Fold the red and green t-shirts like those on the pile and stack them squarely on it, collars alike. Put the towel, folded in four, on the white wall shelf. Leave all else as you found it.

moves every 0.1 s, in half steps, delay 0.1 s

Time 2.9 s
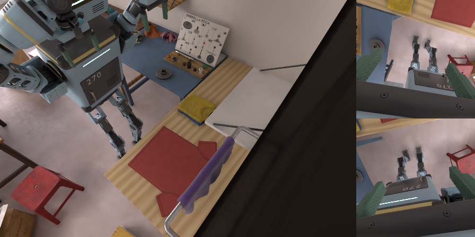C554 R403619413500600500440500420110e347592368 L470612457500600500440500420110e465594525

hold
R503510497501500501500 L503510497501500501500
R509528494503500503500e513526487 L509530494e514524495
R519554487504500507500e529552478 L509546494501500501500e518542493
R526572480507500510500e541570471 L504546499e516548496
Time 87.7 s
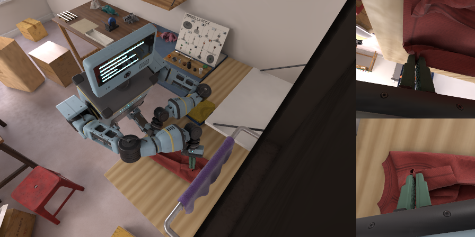C554 R509752352499585447402511519004e440692351 L441758387455567440583505444004e527730467

R508528514499492507500
hold
hold
L500500500
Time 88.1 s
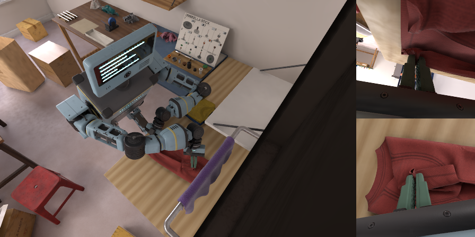C554 R511759356498584446401506513004e442696355 L442760388454565439583506444004e527731471

hold
hold
hold
hold
hold
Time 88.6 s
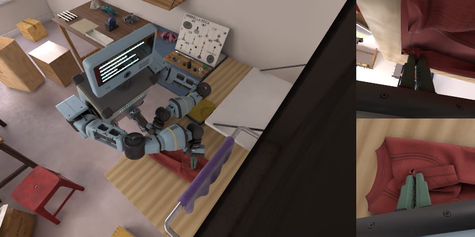C554 R511759356498584446401506513004e442696355 L442760388454565439583506444004e527731471

hold
R501502501 L503502506
R504504504499500501512 L506504509500500500509
R503504506 L504506510
R501502504500500500525 L501504510500500500518
L497502508
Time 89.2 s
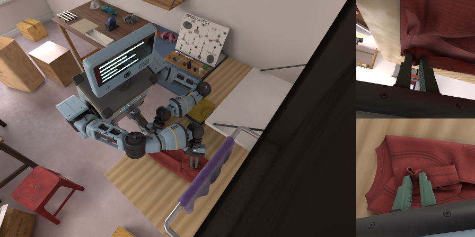C554 R511759356498584445401505513016e443696357 L443761390454565439583506444013e527732473

L497500508
R500498500 L500500508
R501492501501500499500 L504496510
R500474508506500494500 L512482521
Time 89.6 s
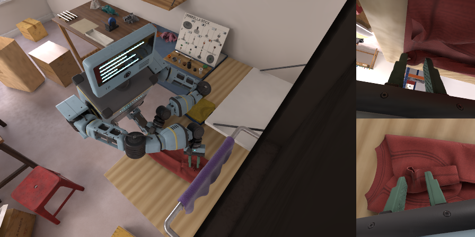C554 R511759357498584446401506513032e443696357 L443761392454565439583506444028e527732474

R498462513510500493500 L521470527
R498470510509500494500 L514478520
L507492507
hold
